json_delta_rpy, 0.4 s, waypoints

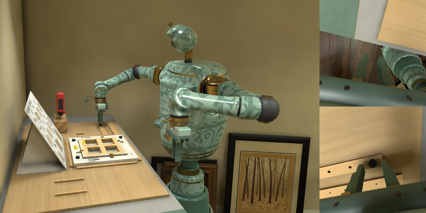R 325 -517 929, 0 -1 -100, -18 -98 1, 36. L 358 391 1045, 0 0 -100, -16 -99 0, 21. Base. Camera 925 1208 1450, -50 -84 -22, -86 50 5

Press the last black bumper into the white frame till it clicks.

{"right": {"position": {"x": 1.1, "y": 0.4, "z": -11.8}, "rotation": {"roll": 0.1, "pitch": -0.1, "yaw": 0.1}, "grip": 0.00}, "left": {"position": {"x": 0.1, "y": 0.2, "z": -0.1}}, "base": {"forward": 0.0, "left": -0.1, "turn_left": 0.0}}
